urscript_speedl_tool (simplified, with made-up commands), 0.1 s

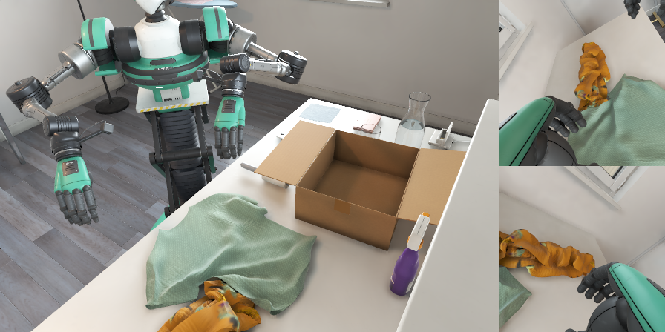R -416 588 619, 7 98 -17, 36 -18 -91, 51, tips 15 14 124, 21 80 125, 4 80 125, -13 81 122, -28 83 110. L -90 538 798, 0 100 1, 18 -1 98, 52, tips 15 -13 125, 21 -80 125, 4 -80 125, -13 -81 121, -27 -82 109. Camera 852, -3 60 80, 100 5 0

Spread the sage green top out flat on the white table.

right: speedl(in_tool([0.000, -0.001, 0.000, 0.00, 0.00, 0.00]), a=5)
right: rq_move(119)
right: set_thumb([0.000, 0.000, 0.000])
right: set_index([0.000, 0.000, 0.000])
right: set_middle([0.000, 0.000, 0.000])
right: set_ring([0.000, 0.000, 0.000])
right: set_little([0.000, 0.000, 0.000])
left: speedl(in_tool([0.004, 0.009, 0.012, 0.00, 0.00, 0.00]), a=5)
left: rq_move(119)
left: set_thumb([0.000, 0.000, 0.000])
left: set_index([0.000, 0.000, 0.000])
left: set_middle([0.000, 0.000, 0.000])
left: set_ring([0.000, 0.000, 0.000])
left: set_little([0.000, 0.000, 0.000])
